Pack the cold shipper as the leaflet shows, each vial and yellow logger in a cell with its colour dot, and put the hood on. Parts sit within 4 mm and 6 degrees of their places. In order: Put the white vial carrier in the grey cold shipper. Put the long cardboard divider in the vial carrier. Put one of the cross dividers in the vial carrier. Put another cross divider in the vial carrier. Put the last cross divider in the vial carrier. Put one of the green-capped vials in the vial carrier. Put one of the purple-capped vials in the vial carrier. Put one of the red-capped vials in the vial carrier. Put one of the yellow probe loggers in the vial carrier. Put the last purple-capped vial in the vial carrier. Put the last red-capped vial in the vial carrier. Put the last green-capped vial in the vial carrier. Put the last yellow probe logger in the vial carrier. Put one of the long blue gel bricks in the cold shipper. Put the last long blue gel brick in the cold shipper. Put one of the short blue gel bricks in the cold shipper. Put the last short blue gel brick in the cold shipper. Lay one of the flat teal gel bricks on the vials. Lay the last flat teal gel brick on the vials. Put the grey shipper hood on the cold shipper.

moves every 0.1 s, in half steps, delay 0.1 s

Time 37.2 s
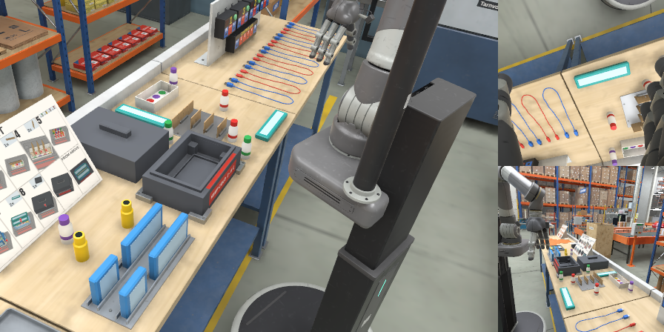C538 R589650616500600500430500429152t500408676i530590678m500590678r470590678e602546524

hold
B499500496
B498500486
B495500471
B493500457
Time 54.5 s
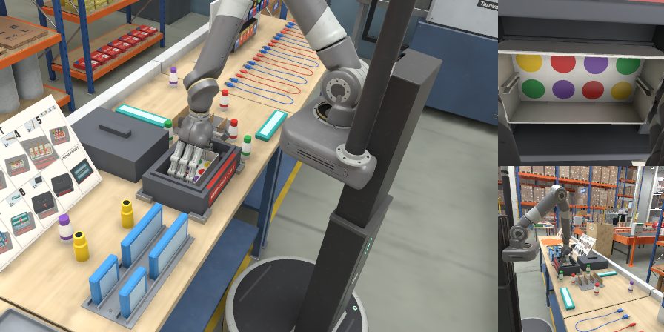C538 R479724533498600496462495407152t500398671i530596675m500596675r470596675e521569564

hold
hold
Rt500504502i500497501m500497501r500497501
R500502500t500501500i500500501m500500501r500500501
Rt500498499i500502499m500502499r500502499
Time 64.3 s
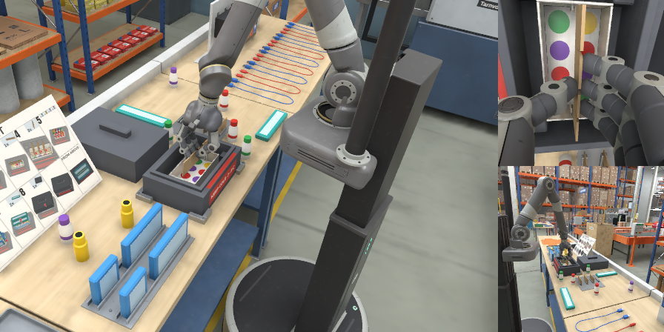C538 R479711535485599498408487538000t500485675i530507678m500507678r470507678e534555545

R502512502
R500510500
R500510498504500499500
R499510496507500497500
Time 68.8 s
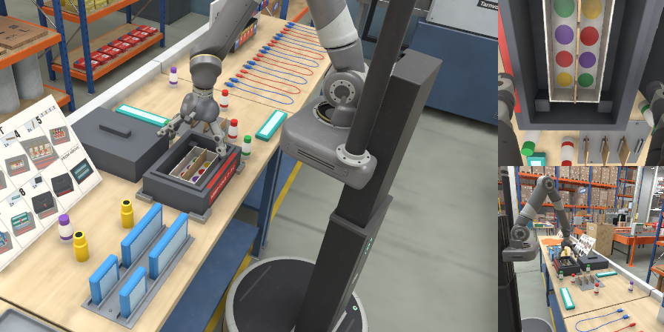C538 R479706538496600501407496538152t500409677i530618663m500590678r470620661e536554547

R504490509500510500500t500510499m500488500
R506480518500522500500
R507482530498536500500t500509499m500490499r500501499
R511490542497550497500t500508499m500490499e513496513
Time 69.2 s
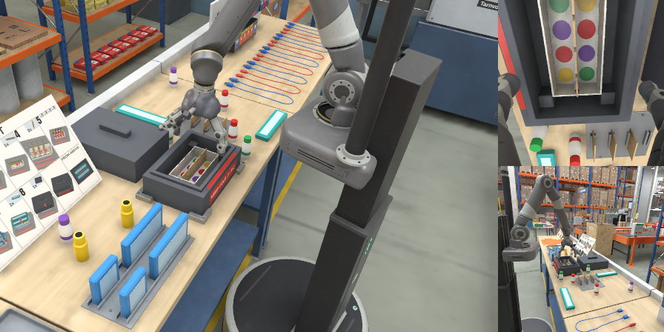C538 R481703542496600501415496552135t500419676i530619662m500578679r470624657e539552547

R514496548497560497500t500507499m500489499e511498513
R515498553498564498500t500507500m500489500e508498508
R515500553498564498500t500507500m500488500
R515504553498566498500t500507500m500487500
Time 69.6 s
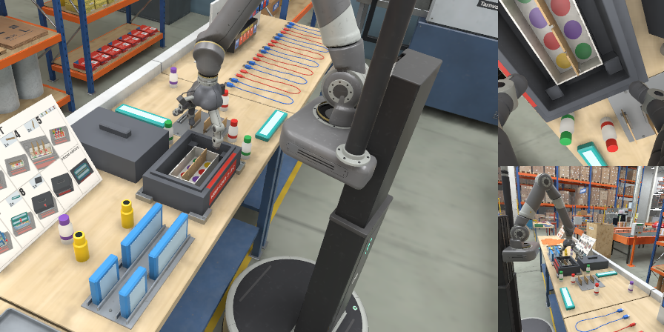C538 R484702553499600500449499586114t500427676i530619662m500565678r470625657e541552549

R514506555500566498500t500508500m500488500
R514506555500564498500t500508500m500488500
R515504553500564498500t500509500m500488500
R514504555500566498500t500509500m500488500
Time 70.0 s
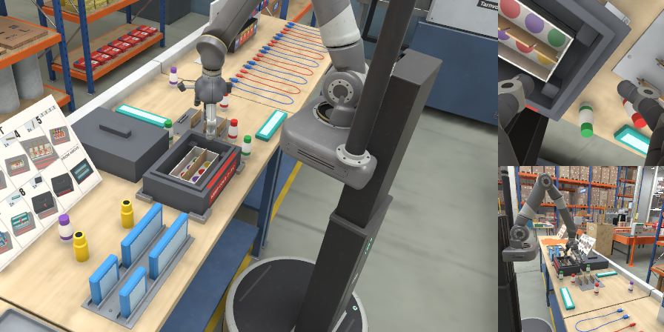C538 R487703564500600500491500600094t500434676i530619662m500552678r470625657e540552550

R514506555500566498500t500510500m500488500
R515506553500564498500t500510500m500488500
R515504553500564498500t500510500m500488500
R515504553501566496500t500509500m500488500
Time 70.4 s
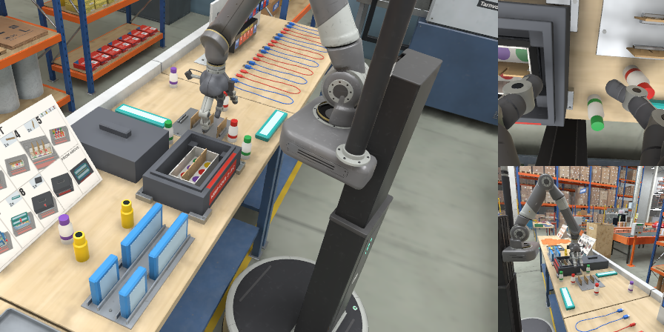C538 R490705576502600499541500591070t500444676i530619662m500538678r470625657e539554552

R514506555503566497500t500511500m500488500
R514508555503564497500t500512500m500495500
R515508553503564497500t500512500m500495500
R515508553503564497500t500512500
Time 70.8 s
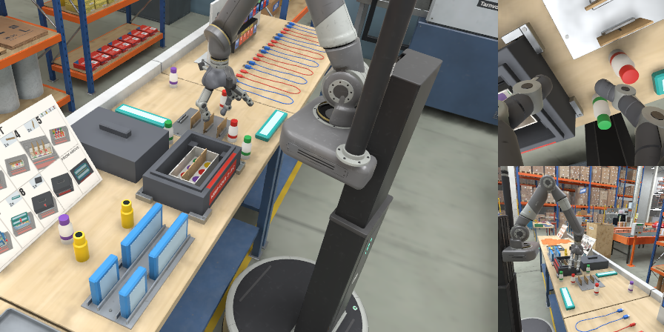C538 R493706588504600498581498559047t500456676i530619662m500526678r470625657e536556555

R515510553503564497500t500513499
R515512553503566497500t500513499e481516518
R514516555503566497500t500503499i500505496m500495499r500499501
R515520553503564497500t500503500i500505495m500499500r500500501
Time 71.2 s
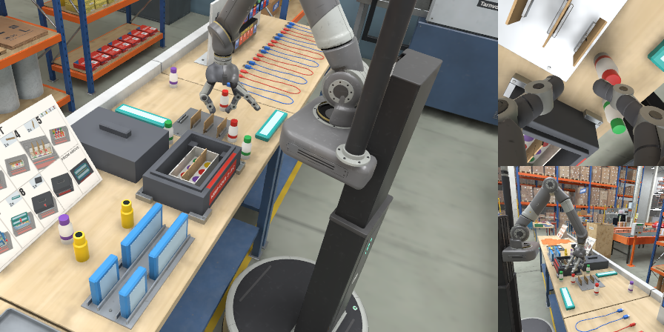C538 R497709601506600497600494505030t500470676i530620661m500524678r470624657e531560559

R514526548505558497500t500501500m500498500
R511530542505550497500t500506499i500502499m500494498r500496503
R508532528502534498500t500501500i500504496m500501500r500499500
R504532517502520498500t500503499i500503497m500497499r500499501
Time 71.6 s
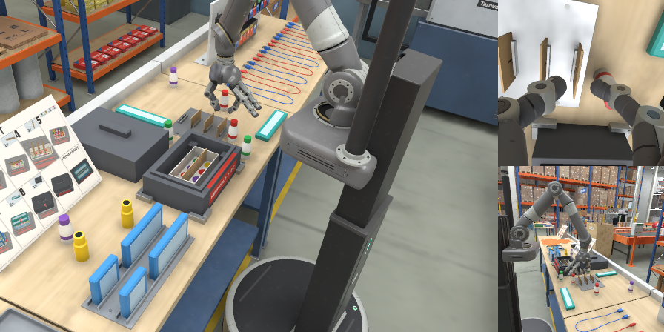C538 R499714610507600497595492470024t500472675i530621660m500520677r470622659e525565562

R503520507t500501500i500503497m500505501r500503498
R500506500500502500500t500501501
Rt500501501
hold
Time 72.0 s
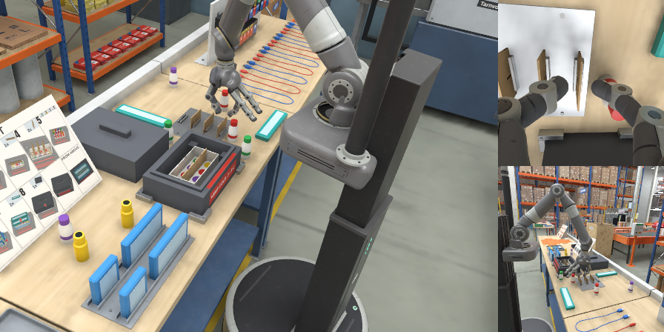C538 R499718611507600497593492464027t500473676i530624657m500523678r470625657e522568564

R500502500t500504500m500497500
R500512500t500505500m500496500
R500522500500502500500t500505500
R500530502t500505500m500496500
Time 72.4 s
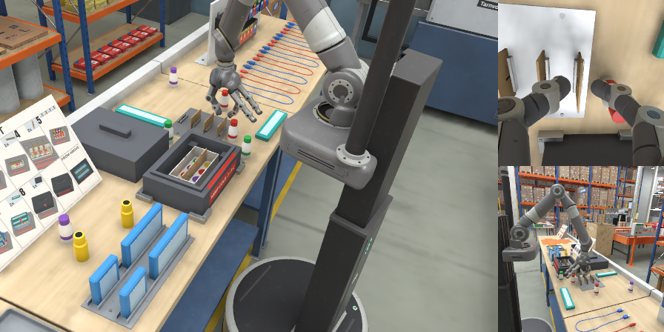C538 R499721611507600497593492463020t500477676i530624657m500520678r470625657e521570565

R500534500t500505500m500496500
R500528500t500505500m500496500
R500520500t500505500m500496500
R500510500t500505500m500496500
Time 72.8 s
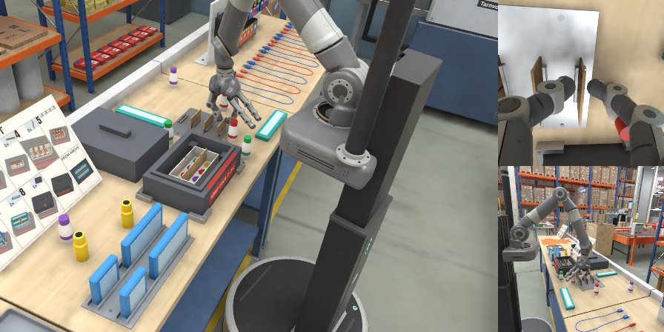C538 R499727611507600497593492463010t500483676i530624657m500516678r470625657e518574568

Rt500505500m500496500
Rt500505500m500496500
Rt500505500m500496500
Rt500505500m500496500
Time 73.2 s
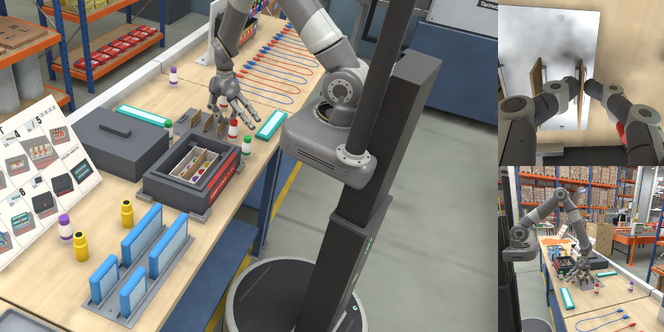C538 R499727611507600497593492463002t500487676i530624657m500512678r470625657e518574568

Rt500501500m500499500
Rt500503498i500498502m500494497r500499501
R500496500t500507496i500493506m500488494r500495505
R500478500t500509495m500486493r500491508
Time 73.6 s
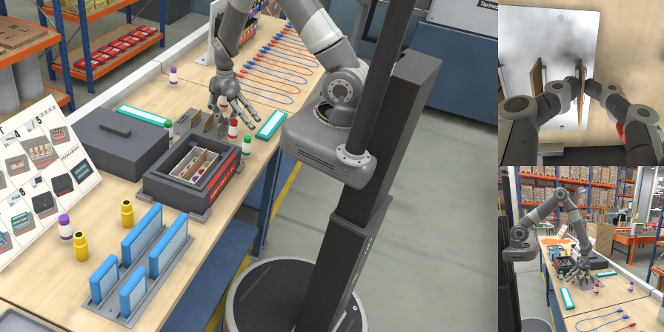C538 R499727611507600497593492463000t500489676i530624658m500511678r470624658e518574568

R498454498i500492506m500487494r500491507
R495428485502492502500i500492506r500492506
R490410465502480502500i500492506m500487495r500492506e554438453
R480412434501464504500t500508497i500492505r500492505e560436442
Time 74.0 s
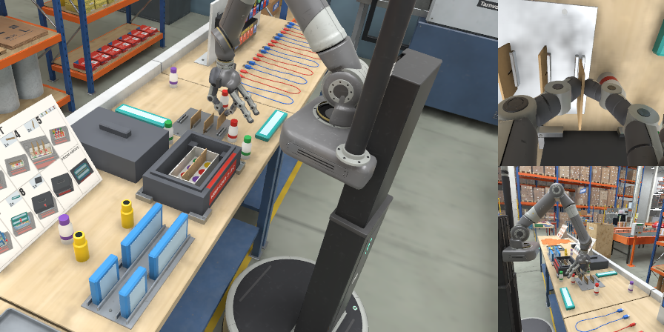C538 R498712607506600498595494470000t500490675i530613666m500511677r470613667e526563560

R472428409501448504500i500492505r500492505e558444435
R467448394503438505500i500492505r500494504
R464464389503434505500i500492505r500493504
R464476387503434503500i500492505
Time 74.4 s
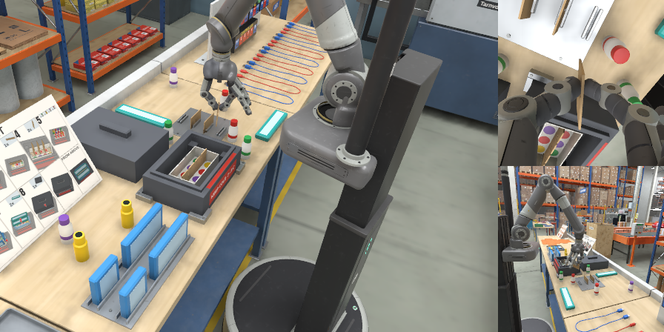C538 R491700585501600503599498514000t500489675i530603672m500510677r470605672e538553546

R464484387505434503500i500494503r500497501
R464490387505434503500r500497501
R464492387506436501500
R464496389508436502500i500498501r500496502
